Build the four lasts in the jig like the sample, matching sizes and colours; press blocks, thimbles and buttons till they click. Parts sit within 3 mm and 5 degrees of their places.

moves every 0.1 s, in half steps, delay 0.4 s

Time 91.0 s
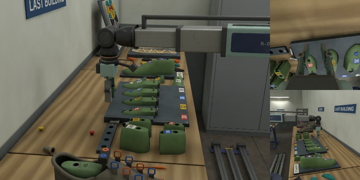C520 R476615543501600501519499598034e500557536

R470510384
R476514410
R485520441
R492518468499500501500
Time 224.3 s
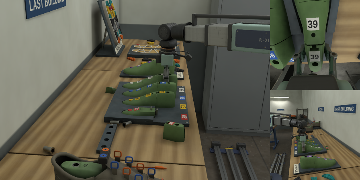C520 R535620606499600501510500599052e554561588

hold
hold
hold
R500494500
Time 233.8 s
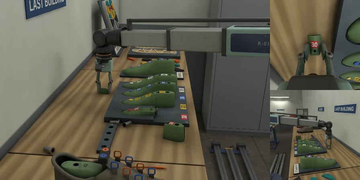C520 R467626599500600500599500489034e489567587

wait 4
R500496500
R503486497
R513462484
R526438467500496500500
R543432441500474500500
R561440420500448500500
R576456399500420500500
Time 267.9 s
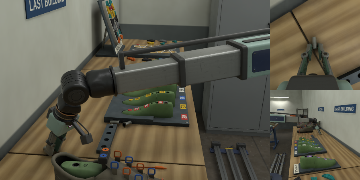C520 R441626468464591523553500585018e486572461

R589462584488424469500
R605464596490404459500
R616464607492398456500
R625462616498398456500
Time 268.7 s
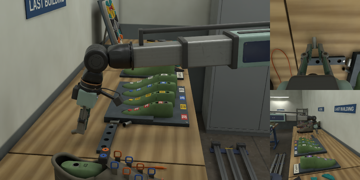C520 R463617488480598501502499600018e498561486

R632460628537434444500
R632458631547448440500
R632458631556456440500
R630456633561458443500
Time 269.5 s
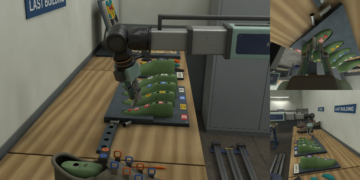C520 R504605527528591530428500569018e511552508

R577480581544476475500
R553496557522488488500
R533506535
R516510515
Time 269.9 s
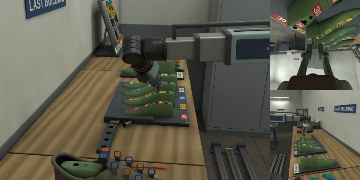C520 R523599546539563567413500550018e523560506

R506508506
hold
hold
hold
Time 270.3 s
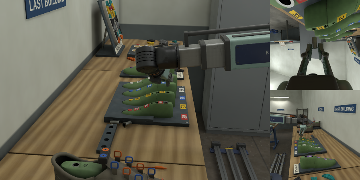C520 R531599555538550578410500543018e534566508

R497510500
R497518500
R497526500
R499528499
R500530500
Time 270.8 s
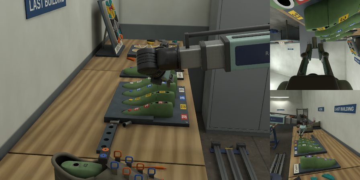C520 R532599555538550578410500543018e535567508

R500530500500500503500
R501530499501500504500
R501526499502500507500
R501520499
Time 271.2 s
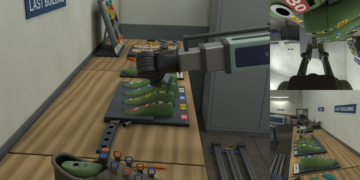C520 R531602555538550578410500543018e534570508

hold
hold
hold
hold
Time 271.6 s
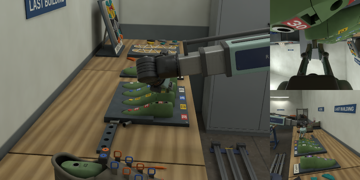C520 R531607555537550579410498543018e535574508

R500498500500500500514
hold
hold
hold
hold
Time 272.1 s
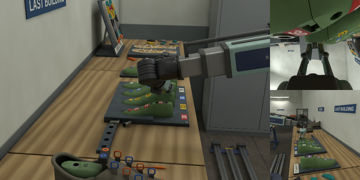C520 R532608555536550579410497543018e535575508

hold
hold
R500492500
R501486501499500501468
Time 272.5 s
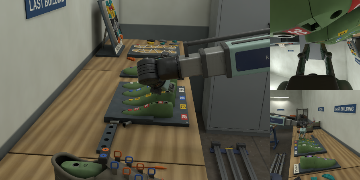C520 R532608555536550579410497543032e535574508

R503480503480504509500
R506478506456510522500
R506482508427518538500
R506488508405524552500
R504492507395528562500
R501494504396528566500
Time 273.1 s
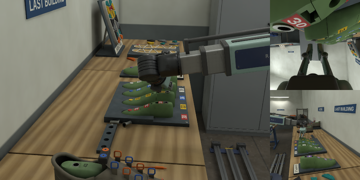C520 R532606555536555576410497544002e536572509

R499506504415524559500
R499520504440516545500
R497536503465510527500
R499546501
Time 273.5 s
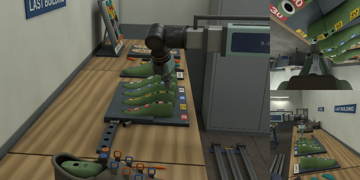C520 R533605557523591535418498557000e542555526

R500542500
R500534500
hold
hold
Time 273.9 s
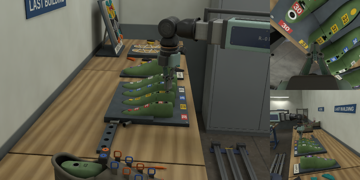C520 R533608557502600503424499564000e554550544

hold
hold
R499504499
R497502500500500500500
hold
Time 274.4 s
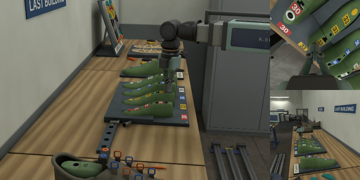C520 R533610557499600501424499565000e555553545

hold
hold
hold
R497494500
R493484496500500497536
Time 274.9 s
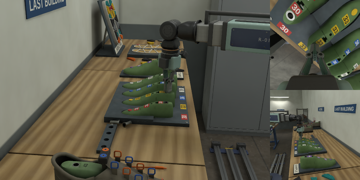C520 R533610557499600501424499565000e555553545

R473472479500498497500
R447466457500494497500
R414478430500474500500
R390492412500454500500
R374508400500444500500
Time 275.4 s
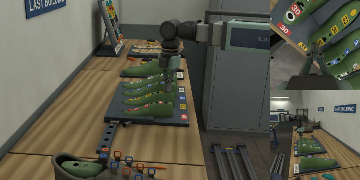C520 R532609557499600501424499565000e555552545

R367518396500442500500
R366526394500444500500
R370528396500446500500
R383532405499450501500
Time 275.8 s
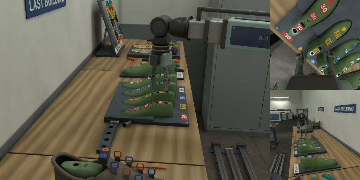C520 R522605549500600501418500557042e545549539

R398534418497456500500
R419542435497470500500
R437546450
R460544467
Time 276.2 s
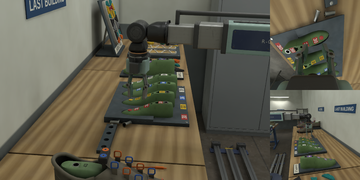C520 R501608533500600502404500529042e525551526

R479534482
R493520493
hold
hold
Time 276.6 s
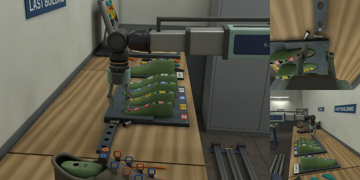C520 R486615521500600501400500510042e511557517

R500502500
hold
hold
R499510501
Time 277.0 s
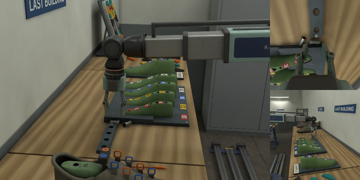C520 R484619519500600500400500509042e508560516

R497520500
R497526500499500501500
R499526499
R500520500
hold
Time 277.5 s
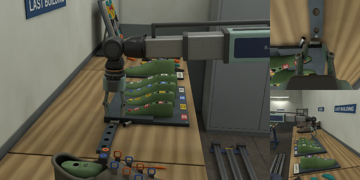C520 R484619519500600500400500509042e508561516

R496506501
R490502502
R486502500
R484504502
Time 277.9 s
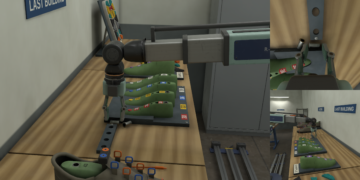C520 R483623519500600500400500509042e508564516

R489510500
R492516500
R494518500
R497518500
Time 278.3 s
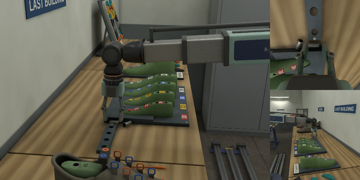C520 R482624519500600500400500509042e507564516

hold
hold
hold
R500500500500500500460
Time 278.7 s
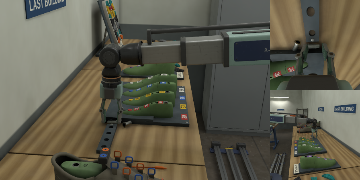C520 R481626519500600500400500509042e505566516

R500500500500500500460
R497500500500500500460
hold
hold
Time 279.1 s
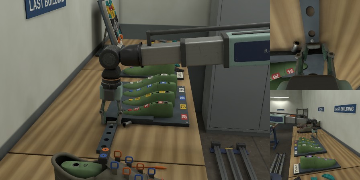C520 R481627519500600500400500509042e505567516

R500500500
hold
hold
R500494500
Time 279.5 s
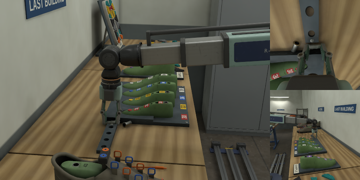C520 R480627520500600500400500509033e505567516

R504484499
R522462488500492500500
R545446477500480500500
R581446456501450499500
R607462442501424499500
R611488441501420499500
R600512449501432499500
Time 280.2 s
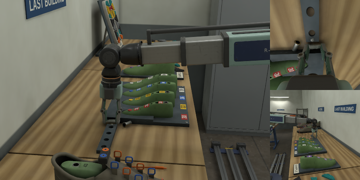C520 R481625519500600500400500508033e506566516

R567538465500456500500
R538554481
R514550491
R504538496
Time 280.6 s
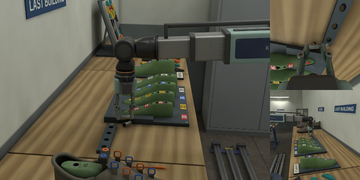C520 R495618511500600501403500477033e520560509

hold
R501510499500500500516
R500504500
R500502503
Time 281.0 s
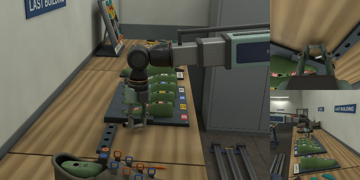C520 R503624507500600501409500459033e528565505

hold
hold
R500500500
hold
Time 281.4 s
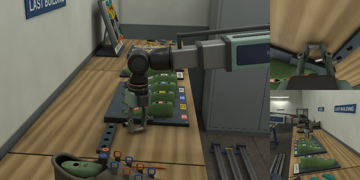C520 R503627507500600501409500458033e528567505

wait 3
R500494500
R500484500499500499489
R504462501499506499500
R507444501496516499500
R510444501487548496500
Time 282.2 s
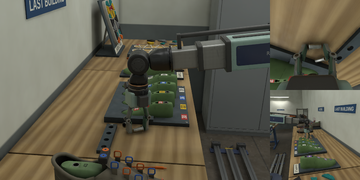C520 R503628507500600501409500459049e528567505

R511454500477582495500
R510466501470610496500
R508472500466624500500
R510474498466628506500
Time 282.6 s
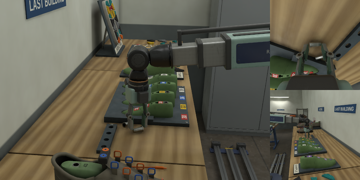C520 R504623507500600500408500461038e528563506

R511478500466630512500
R509482503469628517500
R509488503473624522500
R507500504479604521500
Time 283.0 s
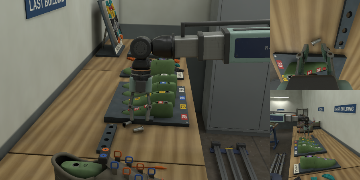C520 R505616507498599486401499510038e531558512

R509510503485578519500
R506516503492548511500
R504518501
R501514501
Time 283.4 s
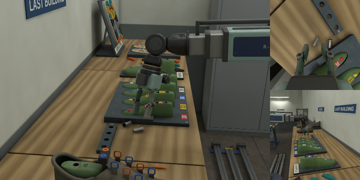C520 R507614507477595478430499571038e544558515

hold
R500504500
hold
hold
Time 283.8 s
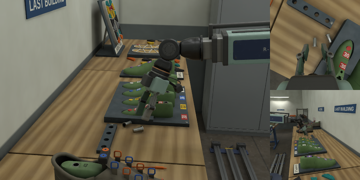C520 R508615508463591483458500591038e553561513

hold
R501506499
R503516500499500501500
R503538500
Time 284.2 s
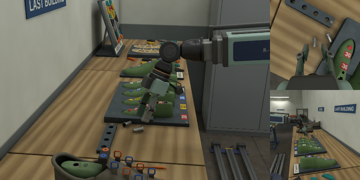C520 R508617508462591483459500591038e554562513

R503554500
R500556500
R500542500
R500524500
R500512500500502500462
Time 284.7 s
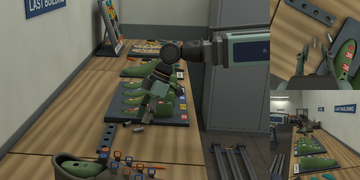C520 R508618508462591483459500591038e554564513

hold
R503502500
R503500500500500500500
hold
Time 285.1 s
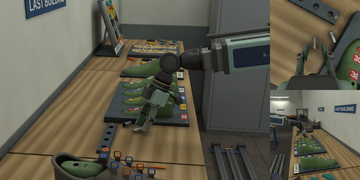C520 R508626508462591483459500591038e554569513

hold
hold
hold
hold
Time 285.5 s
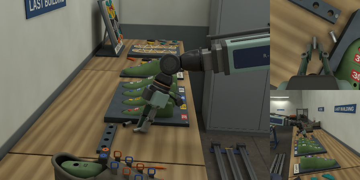C520 R508627508462591483460500592018e554570513

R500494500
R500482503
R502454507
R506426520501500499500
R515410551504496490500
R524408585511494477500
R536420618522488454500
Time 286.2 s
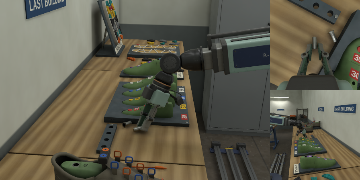C520 R508625508462591483460500592018e554569513

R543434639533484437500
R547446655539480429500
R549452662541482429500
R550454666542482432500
